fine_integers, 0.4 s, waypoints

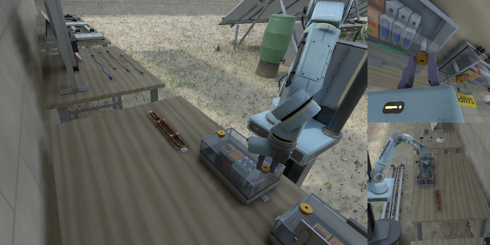R 510 238 109, 0 0 -100, -69 73 0, 25. Base. Camera 955 437 524, -46 -69 -56, -85 53 5
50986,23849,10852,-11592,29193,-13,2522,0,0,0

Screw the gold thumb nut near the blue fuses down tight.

52049,24028,10746,1793,31358,-13,1563,-1,-14,-4
